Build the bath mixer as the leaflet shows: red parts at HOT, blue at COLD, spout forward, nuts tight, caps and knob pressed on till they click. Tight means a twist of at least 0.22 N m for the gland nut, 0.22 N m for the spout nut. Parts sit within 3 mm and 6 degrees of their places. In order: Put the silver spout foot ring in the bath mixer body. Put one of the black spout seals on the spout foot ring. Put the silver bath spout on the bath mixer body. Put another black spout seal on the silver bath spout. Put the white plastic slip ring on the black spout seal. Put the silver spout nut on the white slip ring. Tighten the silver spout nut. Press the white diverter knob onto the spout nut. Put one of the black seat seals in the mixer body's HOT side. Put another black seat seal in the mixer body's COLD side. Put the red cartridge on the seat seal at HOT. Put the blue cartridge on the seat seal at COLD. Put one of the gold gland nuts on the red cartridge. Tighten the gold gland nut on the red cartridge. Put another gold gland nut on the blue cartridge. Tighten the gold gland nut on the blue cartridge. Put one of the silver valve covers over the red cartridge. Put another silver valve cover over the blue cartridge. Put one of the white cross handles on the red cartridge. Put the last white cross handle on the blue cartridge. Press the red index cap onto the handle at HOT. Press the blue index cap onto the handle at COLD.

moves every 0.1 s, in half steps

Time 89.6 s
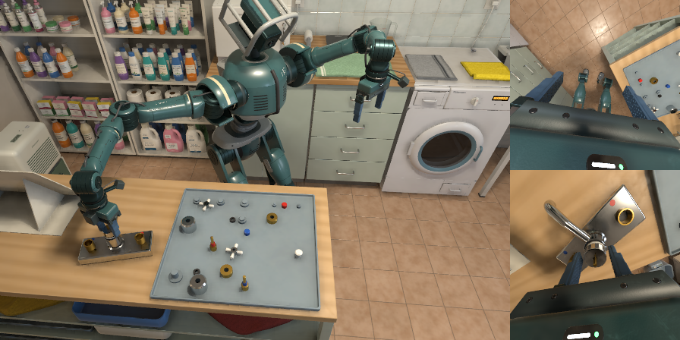C542 R381722422499600500592501460048e388664497 L589667499501600500425501434110e600633570

hold
R500500500500500500500
hold
R500500500500504500500
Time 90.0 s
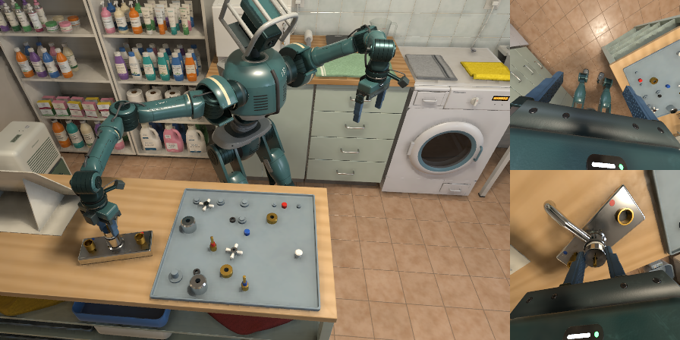C542 R381722422499600500591501459036e388664497 L589667499501600500425501434110e600633570

R500500500500540500500
R500500500500584500500e500504500
R500500500499608502500
R500500500499614502500
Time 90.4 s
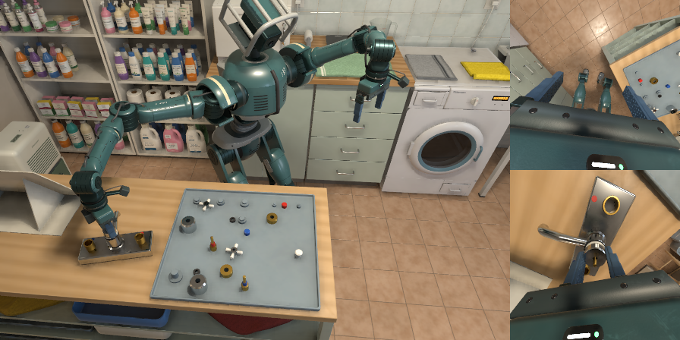C542 R381722422499600500559500419036e388664497 L589667499501600500425501434110e600633570

R500500500499616502500
R500500500499616502500
R500500500499616502500
R499500502499616502500
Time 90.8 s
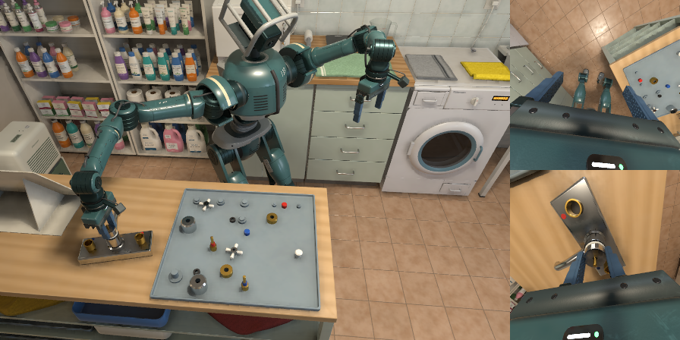C542 R381722422499600500476500403036e388663497 L589666499501600500425501434110e600633570

R499500502499616502500
R499500502499616502500e499502502
R499500502499616502500
R500500500499616502500
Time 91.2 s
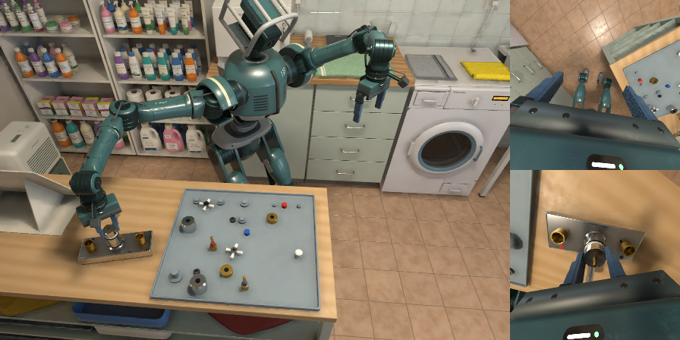C542 R381722422500600500410500456036e388663497 L589667498501600500425501434110e600633570

R499500502499616502500
R499500502499616502500
R499500502499614502500
R499500502499614504500
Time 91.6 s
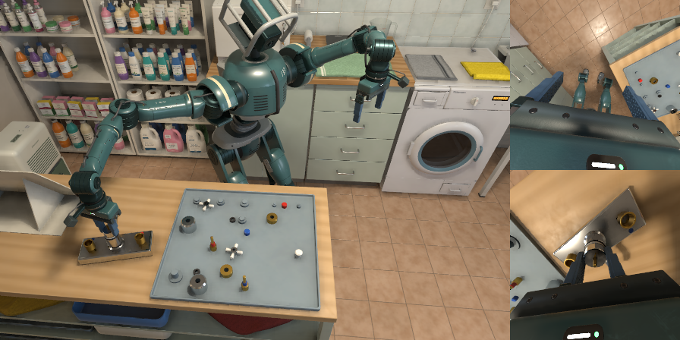C542 R381722422500600500408500540036e388661497 L589667498501600500425501434110e600633570

R499500502500616503500
R499500502500616503500
R499500502500614503500
R500500500500614503500e500500500
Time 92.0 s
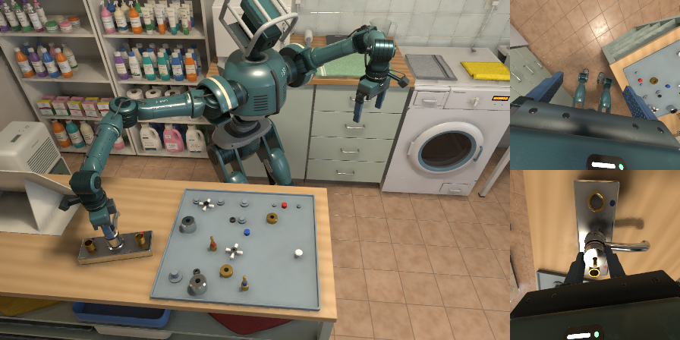C542 R381722422500600499472501596036e389660497 L589667499501600500425501434110e600633570

R500500500500616503500
R500500500500616500500
R500500500500616500500
R500500500500614500500
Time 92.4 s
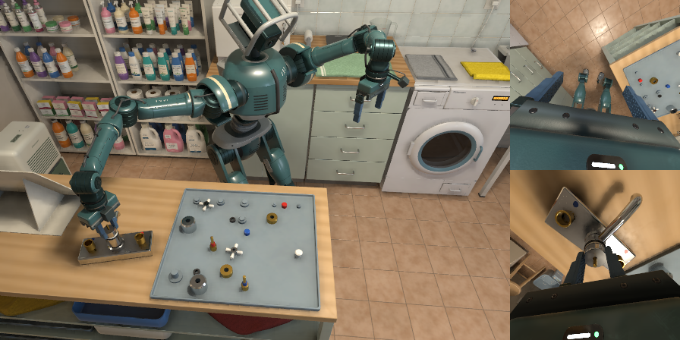C542 R381723422500600499555501583036e389659497 L589667499501600500425501434110e600633570

R500500500499616502500
R500500500499614502500
R500500500499576502500
R500500500500530500500
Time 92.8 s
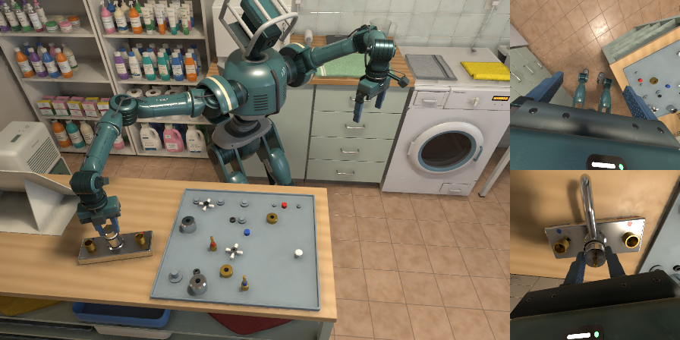C542 R381723422500600500597500523036e389658497 L589667499501600500425501434110e600633570

hold
hold
R500500500500498500515
R500500500500500500512
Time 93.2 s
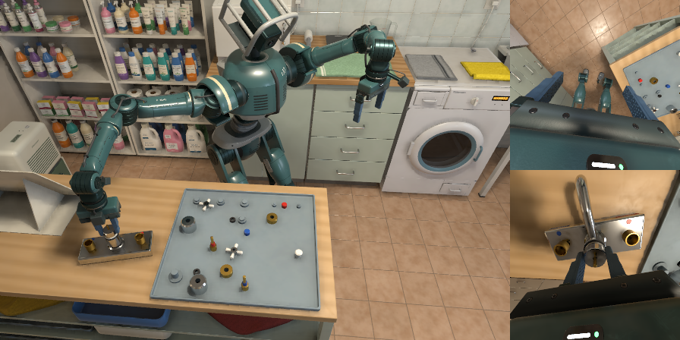C542 R381723422500600500598500521041e389658497 L589667499501600500425501434110e600633570

hold
hold
R500500500502482501500
R500500500502438501500
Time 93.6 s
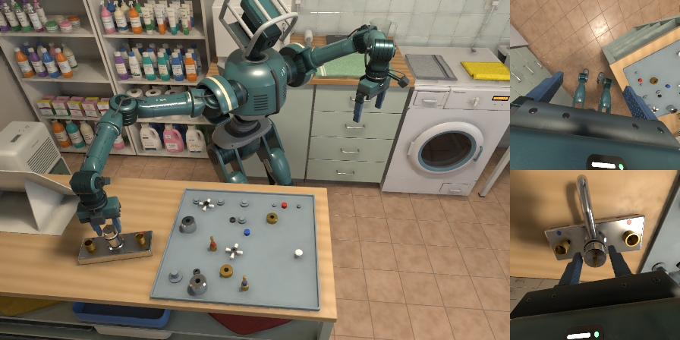C542 R381723422499600500597501525048e389658496 L589666499501600500425501434110e600633570

R500500500500404500500
R500500500500392500500
R500500500500390500500
R500500500501388498500
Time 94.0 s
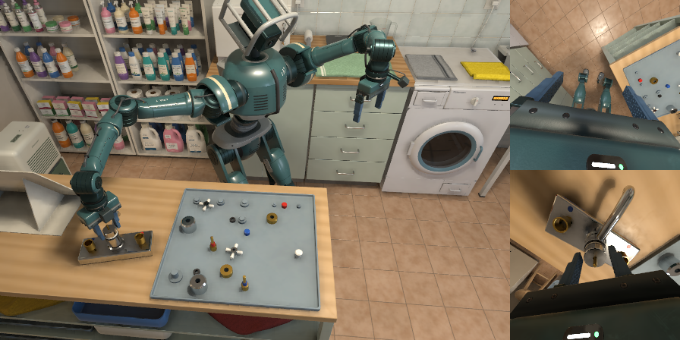C542 R381722422499600499552501586048e389659497 L589666499501600500425501434110e600633570

R500500500501388498500
R500500500500388500500e497510500
R500500500500390500500
R500500500500390500500
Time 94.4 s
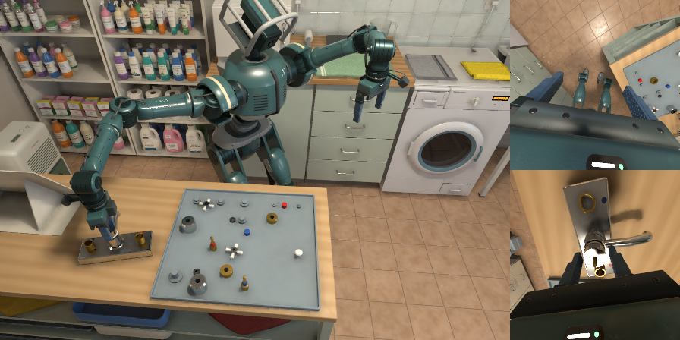C542 R381722422499600499481501598048e388660497 L589667499501600500425501434110e600633570

R500500500502390501500
R500500500502390501500
R500502500501390498500
R500502500501390498500
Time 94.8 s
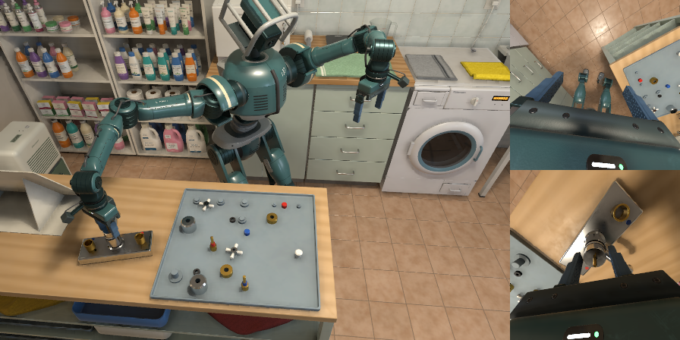C542 R381723422499600499410500543048e388661497 L589667499501600500425501434110e600633570

R500500500500388500500
R500500500502388501500
R500500500502390501500
R501500498500390500500
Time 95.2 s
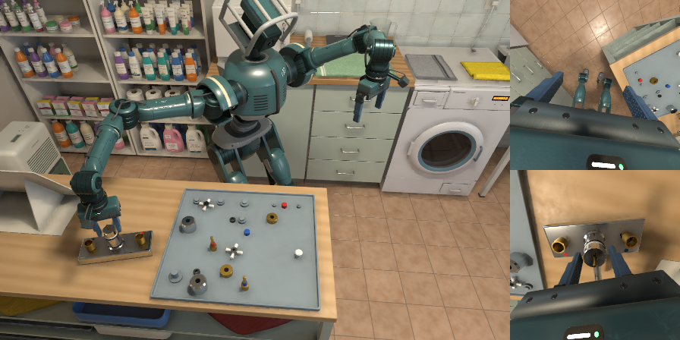C542 R381723422499600500408499461048e388662497 L589667499501600500425501434110e600633570

R500500500500390500500e498508503
R500500500501390498500
R500500500501388498500
R500500500500388500500
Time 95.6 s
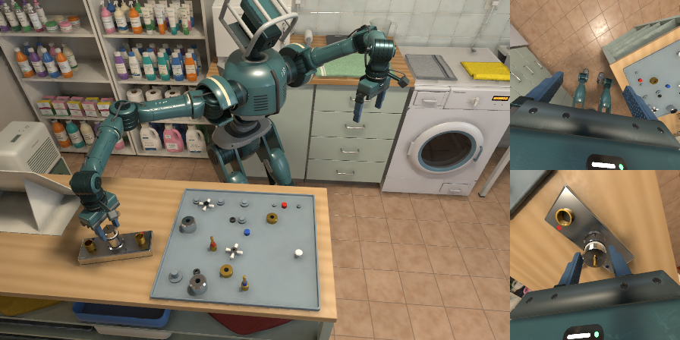C542 R381723422500600500467500406048e388663497 L589667499501600500425501434110e600633570

R499500502500388500500
R499500502502390501500
R500500500500406500500
R501500498500448500500
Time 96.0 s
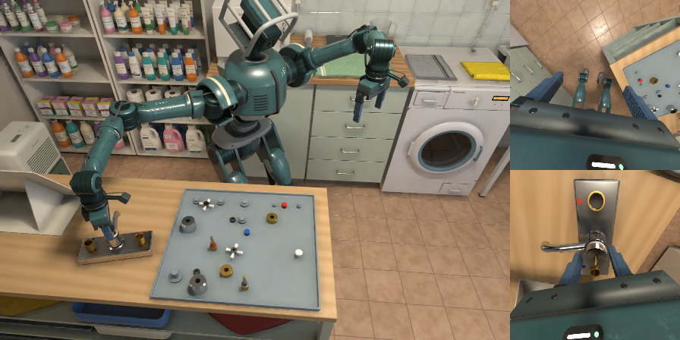C542 R381723422499600500544500410048e388664497 L589667499501600500425501434110e600633570

hold
hold
R500500500500500500472
hold
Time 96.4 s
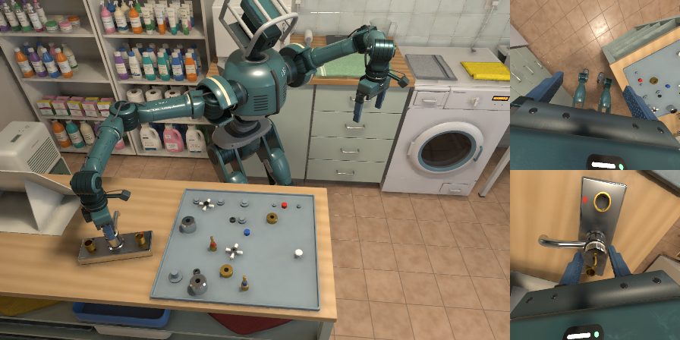C542 R381723422499600500550500413042e388664497 L589667499501600500425501434110e600633570

hold
hold
R500500500500504500500
R500500500500540500500
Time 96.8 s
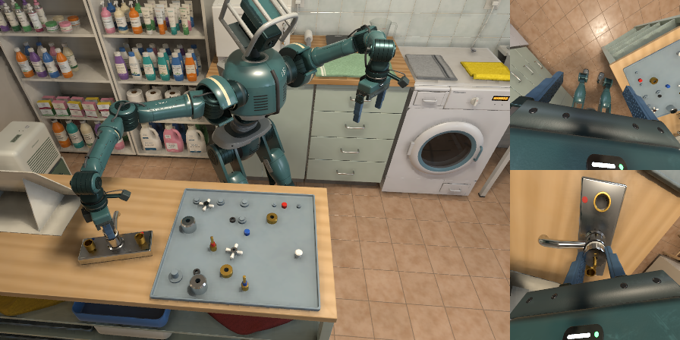C542 R381723422499600500549500413036e388664497 L589667499501600500425501434110e600633570

R500500500500586500500
R500500500499610502500e499502504
R500500500499614502500
R500500500497616500500
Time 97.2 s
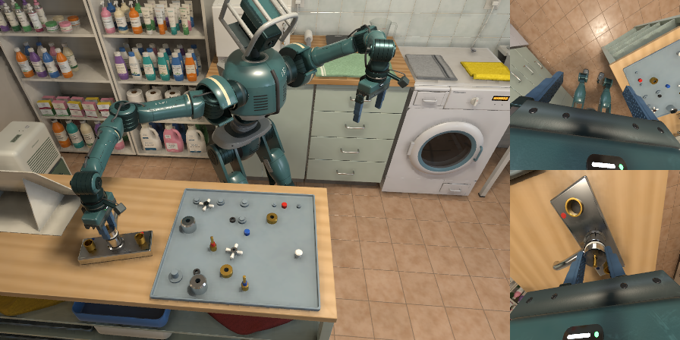C542 R381723422499600500488500401036e388664497 L589666499501600500425501434110e600633570

R500500500497616500500
R500500500497616500500
R500500500497616500500
R500500500499616502500
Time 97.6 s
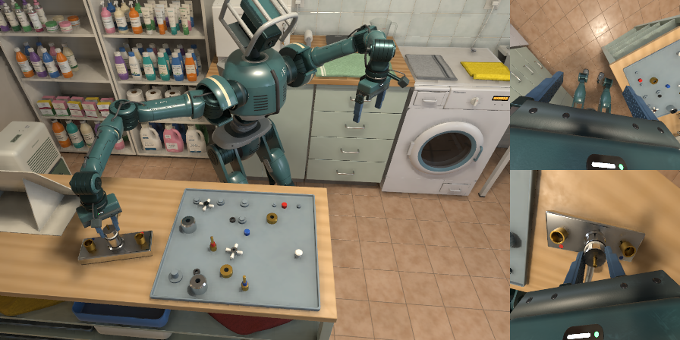C542 R381723422500600500411500454036e388662497 L589667499501600500425501434110e600633570

R500500500499616502500
R500500500499614502500
R500500500499616502500
R500500500499616502500e499500502
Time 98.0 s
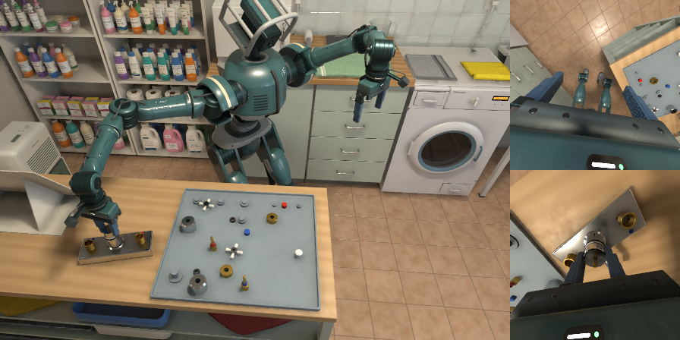C542 R381723422500600500404500529036e388661497 L589667499501600500425501434110e600633570

R500500500500614503500
R500500500500616503500
R500500500500618503500
R499500502500616503500
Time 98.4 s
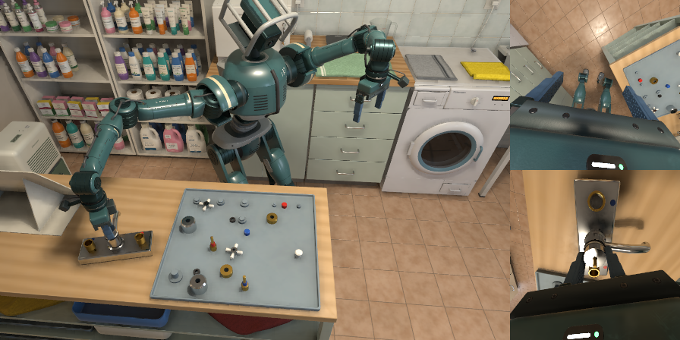C542 R381723422500600500461501592036e388660497 L589666499501600500425501434110e600633570

R499500502500612503500
R499500502500598503500
R500500500502576501500
R500500500502552501500
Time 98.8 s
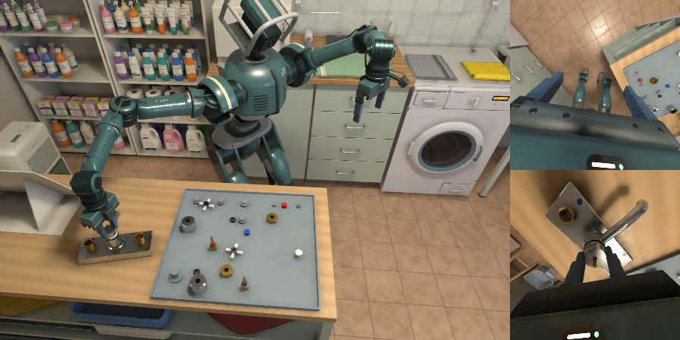C542 R381723422500600499542501591036e389659497 L589667499501600500425501434110e600633570

R499500502502532501500
R499500502500516500500
hold
hold
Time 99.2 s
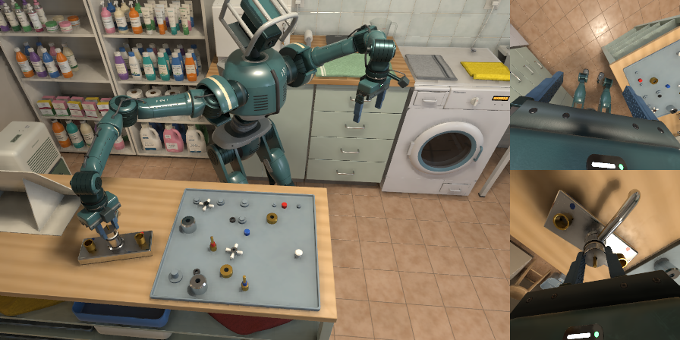C542 R381723422499600499554501584036e389659497 L589667499501600500425501434110e600633570

R500500500500510500500
R500500500500514500500
R500500500500510500500
hold
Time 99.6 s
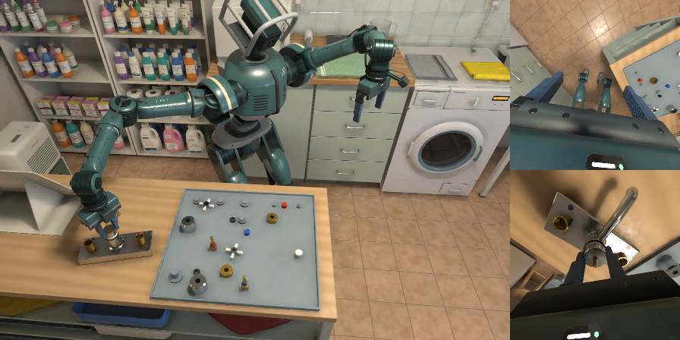C542 R381723422499600500558501582036e389659497 L589667499501600500425501434110e600633570

hold
R500500500500504500514
R500500500500504500509
hold
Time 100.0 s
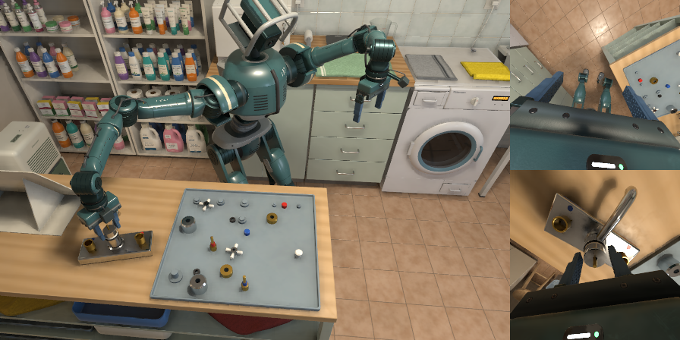C542 R381723422499600500559501580045e389659497 L589667499501600500425501434110e600633570

hold
R500486500
R500464500
R503438500500498500500e499498504
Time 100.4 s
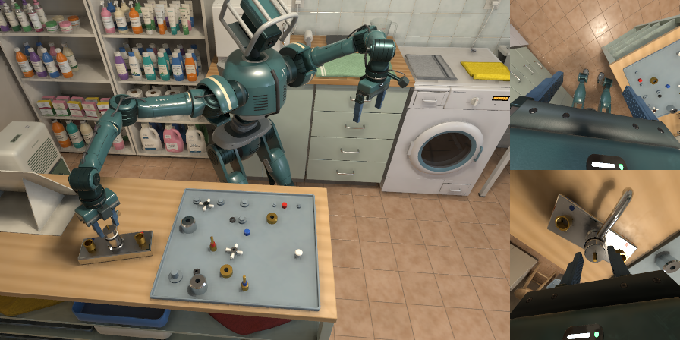C542 R381718422499600500559501580045e389658497 L589667499501600500425501434110e600633570

R510418500500496500500
R532430498500480500500
R562470495502450501500
R589502494502436501500
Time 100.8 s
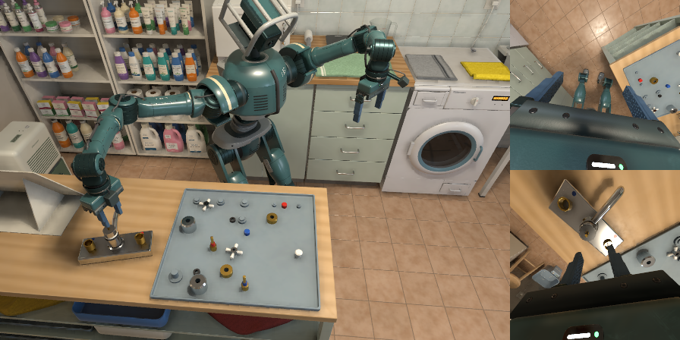C542 R391706422499600500538501593045e389657497 L589666499501600500425501434110e600633570

R602514493501444498500
R606516494501450498500
R606516494501448498500
R605514493500446500500
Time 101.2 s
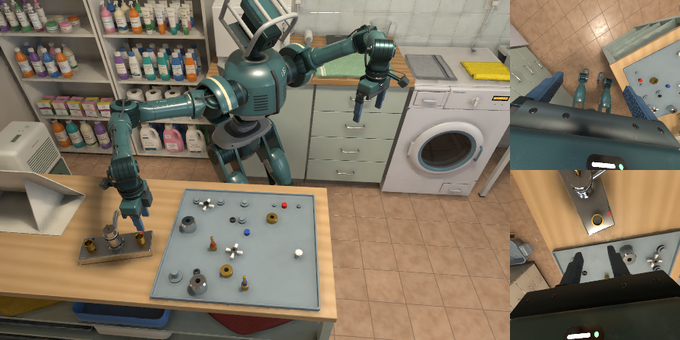C542 R414710420499600500498500600045e391659493 L589666499501600500425501434110e600633570

R605514493500444500500
R605516493501440498500
R606516494501440498500
R605514493501442498500
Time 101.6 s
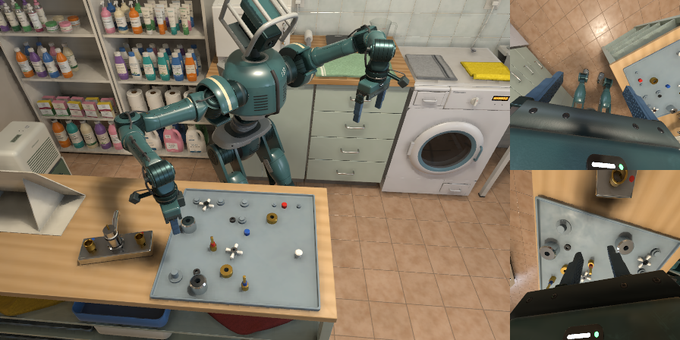C542 R437713419499600500455500589045e396665483 L589666499501600500425501434110e600633570

R605514493500440497500
R607514493500440497500
R606514494500440500500
R605514493500440500500
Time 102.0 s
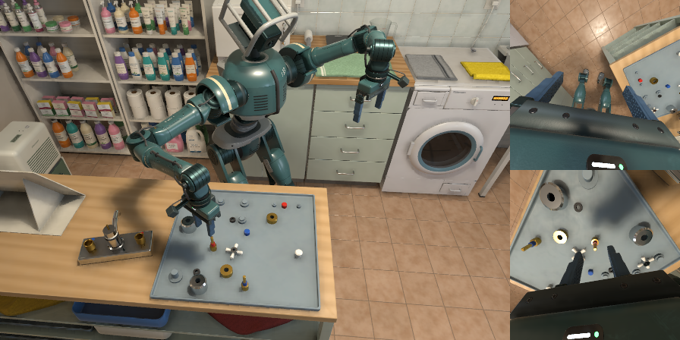C542 R461716418500600500420500560045e407675471 L589666499501600500425501434110e600633570

R606516492500440500500e571540449
R606514492500442500500e574532454
R606514494500440500500
R606514494501440498500
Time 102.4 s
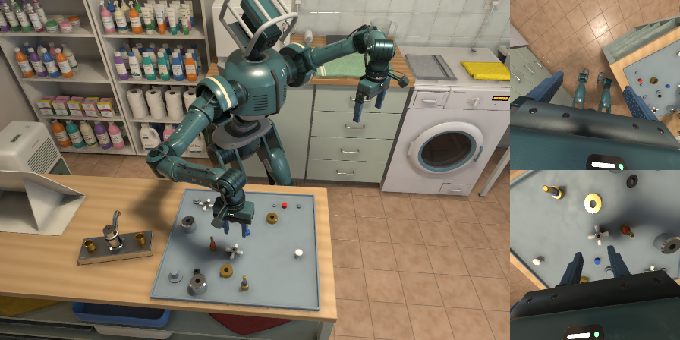C542 R484719417500600500402500518045e424683461 L589666499501600500425501434110e600633570

R605514493501440498500
R605516493498440499500
R605514493498442499500
R605514493500442500500
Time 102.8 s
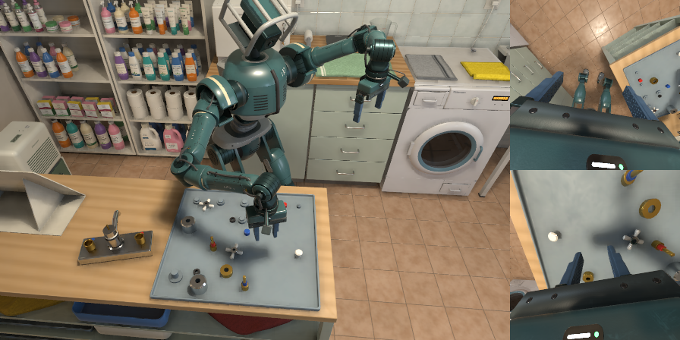C542 R507722415500600501404500473045e444687455 L589666499501600500425501434110e600633570

R607514493500440500500
R600520492498442499500
R588526495498448499500
R564530497498462499500
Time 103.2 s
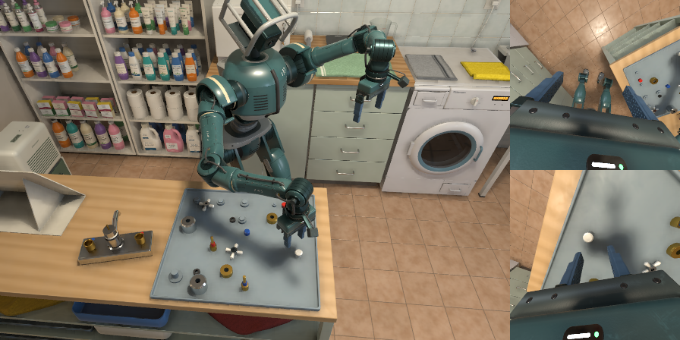C542 R528727415499600500423500437045e464687454 L589667499501600500425501434110e600633570

R532530498498482499500
R508524496
R500516500
R500508500
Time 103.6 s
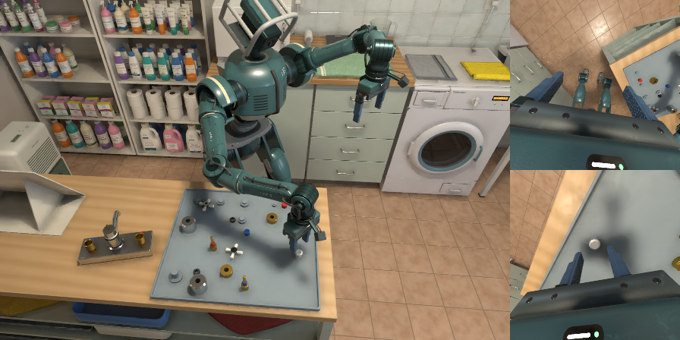C542 R530731414500600500425500433045e468688455 L589666499501600500425501434110e600633570

hold
hold
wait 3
R500520500500500500493
R501538498e499508502
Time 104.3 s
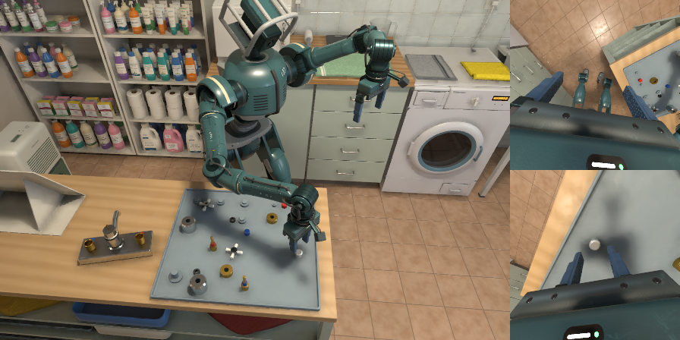C542 R530733414500600500425500434041e468689455 L589666499501600500425501434110e600633570

R501546498
R500540497501500498500
R500534500
R500522500500500500500
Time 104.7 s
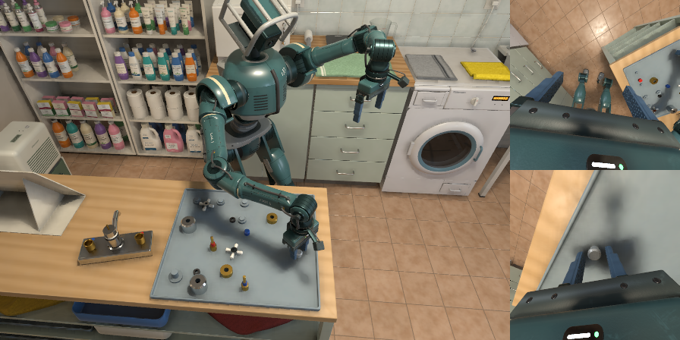C542 R530742414500600500425500433038e468692455 L589667499501600500425501434110e600633570

hold
hold
R500500500
hold
R500500500500500500471
